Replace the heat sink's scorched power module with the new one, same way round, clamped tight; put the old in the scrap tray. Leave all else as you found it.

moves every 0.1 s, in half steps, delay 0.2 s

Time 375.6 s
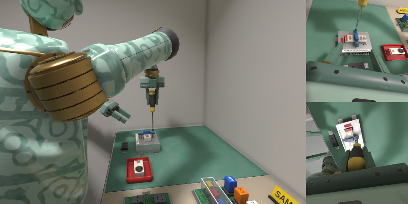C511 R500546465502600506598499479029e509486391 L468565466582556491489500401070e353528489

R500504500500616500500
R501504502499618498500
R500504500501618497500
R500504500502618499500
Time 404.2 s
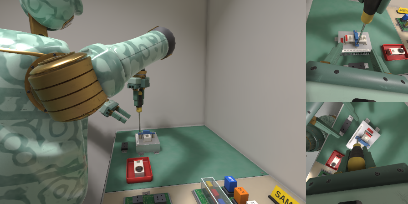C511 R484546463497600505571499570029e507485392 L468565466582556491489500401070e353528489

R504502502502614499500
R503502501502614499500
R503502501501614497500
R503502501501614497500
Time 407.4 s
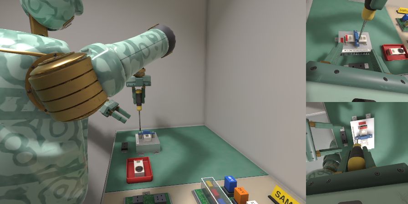C511 R484544464499600506591498542029e507484392 L468565466582556491489500401070e353528489

R496498498500384500500
R496498498500384500500
R498500497500384500500
R501500497501384502500
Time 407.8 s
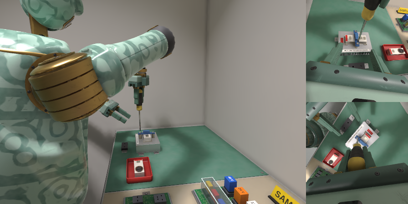C511 R483544463495600502527499596029e506485393 L468565466582556491489500401070e353528489

R501500497501392502500
R499508498500432500500
R499514498500484500500
R500512500500544500500
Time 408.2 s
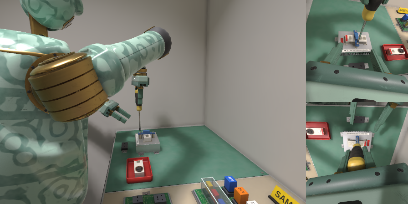C511 R483544463496600498449500586029e503485394 L468565466582556491489500401070e353528489

R500504500502592499500
R501502502501614497500
R501502502499616498500
R501502502499616498500
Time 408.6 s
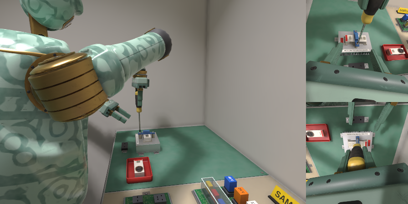C511 R483546463495600500488499599029e506486393 L468565466582556491489500401070e353528489

R503502501502616499500
R503502501502618499500
R503502501499618498500
R501502502499616498500
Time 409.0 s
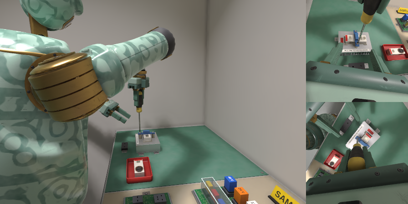C511 R484546463496600505568499573029e508485392 L468565466582556491489500401070e353528489

R503502501501618497500
R502502499501616497500
R503502501501616497500
R502502499501616497500
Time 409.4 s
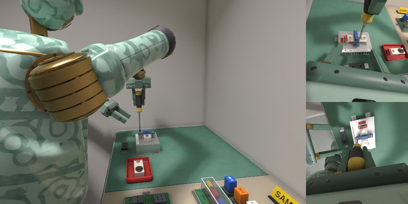C511 R484546464501600507600499495029e507484392 L468565466582556491489500401070e353528489

R503502498501618497500
R503502498501618497500
R502502499501618497500
R502502499501616497500e493510509
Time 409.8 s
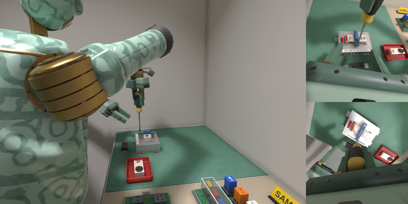C511 R484546463506600504552500414029e505484393 L468565466582556491489500401070e353528489

R501502497501618497500
R501502497500618500500
R501502497500616500500
R499502498499618498500
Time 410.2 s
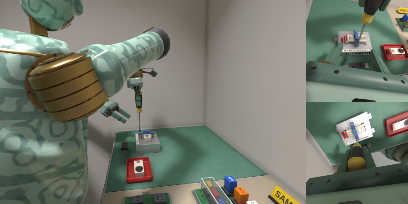C511 R484546463507600499468501405029e503486395 L468565466582556491489500401070e353528489

R497502499499608498500
R499502498501568497500
R502502499502526499500
R502502499500506500500
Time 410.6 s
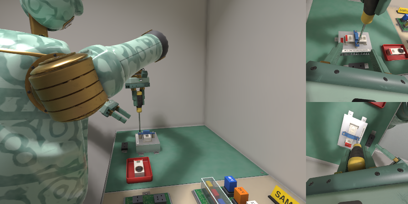C511 R484546463505600495415501447029e502487396 L468565466582556491489500401070e353528489

hold
R500502500
R500500500
R502494499500504500500
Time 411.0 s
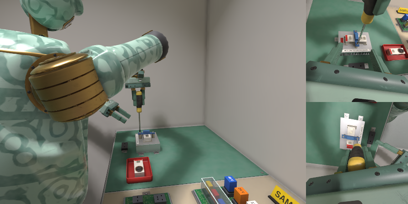C511 R484546463504600495413501451029e502487396 L468565466582556491489500401070e353528489

R502486499502500499500
R500486500502458499500
R500494500500410500500
R500498500500388500500
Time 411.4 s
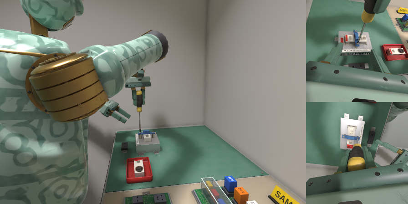C511 R484544463505600496414502448029e502486396 L468566466582556491489500401070e353528489

R502498499500386500500
R502498499500386500500
R500500500501386502500
R498498501501386502500
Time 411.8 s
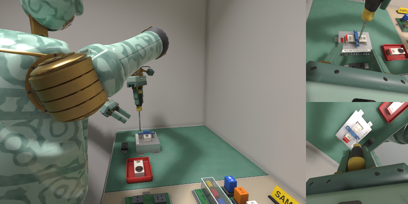C511 R484544463508600500491501400029e503484394 L468565466582556491489500401070e353528489

R498498501500384500500
R498498501500384500500
R498498501500384500500
R500498500501384502500
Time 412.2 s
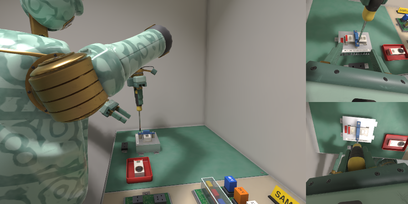C511 R484544463506600505562500421029e505483393 L468565466582556491489500401070e353528489

R500500500501386502500
R497500499501386502500
R497498499500386500500
R497498499500384500500
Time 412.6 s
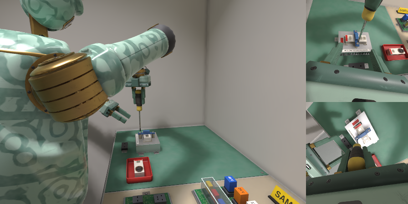C511 R484544464501600507600499496029e507484392 L468565466582556491489500401070e353528489

R497498499500384500500
R499498498501384502500
R498500497501384502500
R498500497500386500500
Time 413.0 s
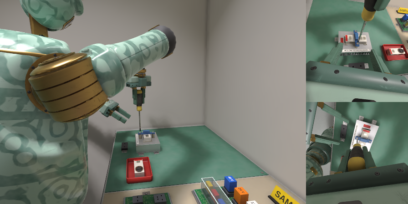C511 R484544464497600505567498574029e507485392 L468565466582556491489500401070e353528489

R498498497500386500500
R499498498500384500500
R501498497500384500500
R499498498501384502500
